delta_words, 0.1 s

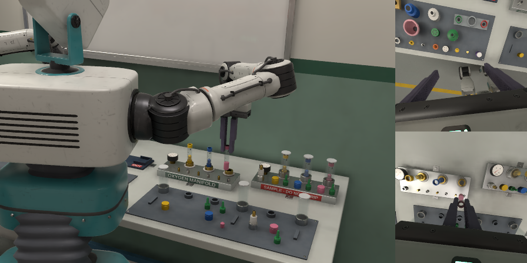R 114 535 1328, -1 100 -1, 92 0 -39, 17. L -405 427 1228, 0 100 0, 100 0 -9, 128. Base. Camera 1435, 1 34 94, 100 -3 0

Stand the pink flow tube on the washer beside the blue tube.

R right 10 down 3 away 29 tipaway 1 close 5 L right 0 tipaway 0 B500500500
